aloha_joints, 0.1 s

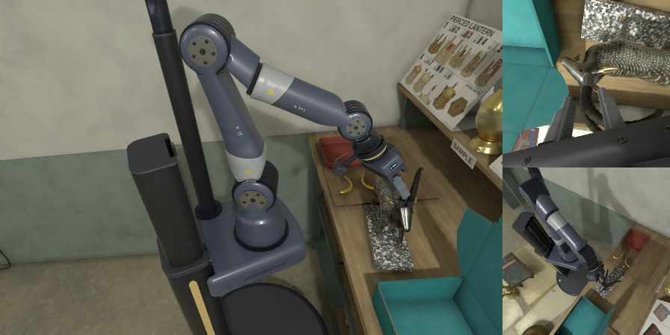R joints 29 -5 121 -5 31 -23, 360 -178 270, 45 -30 -84, 12 95 -28, 33. Torso joints 538. Base. Camera -132 -596 792, 24 77 -59, 93 -37 -10
[0.508, -0.083, 2.114, -0.083, 0.538, -0.402, 0.30, 0.538, 0.000, 0.000, 0.000]

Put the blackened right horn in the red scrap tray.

[0.511, -0.044, 2.115, -0.086, 0.496, -0.401, 0.30, 0.538, 0.000, 0.000, 0.000]
